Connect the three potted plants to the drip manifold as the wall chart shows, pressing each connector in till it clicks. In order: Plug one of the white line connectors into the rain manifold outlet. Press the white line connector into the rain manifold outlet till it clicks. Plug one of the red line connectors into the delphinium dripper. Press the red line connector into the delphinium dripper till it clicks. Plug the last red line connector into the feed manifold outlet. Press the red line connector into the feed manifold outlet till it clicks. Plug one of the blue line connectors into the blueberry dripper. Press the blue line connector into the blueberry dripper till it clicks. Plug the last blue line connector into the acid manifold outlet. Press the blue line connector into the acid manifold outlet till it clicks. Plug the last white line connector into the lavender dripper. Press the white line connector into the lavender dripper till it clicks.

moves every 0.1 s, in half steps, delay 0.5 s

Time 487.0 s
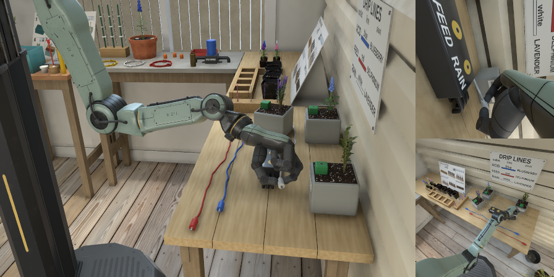C525 R537634459513574433598479496003t522539629i524569630m508554576r486552567e418606522

R492470513518528464500t502514494i501488495
R501470509520528466500
R512470506520528466500
R519474509520528466500
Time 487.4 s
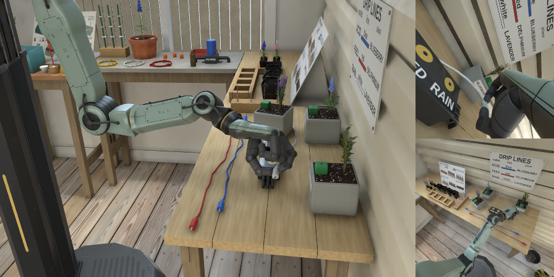C525 R534628463523576439584453473003t523539629i525569630m508554576r486552567e411608525

R519480513521528465500
R514488522522528466500
R508494531522528469500
R500502534522530469500
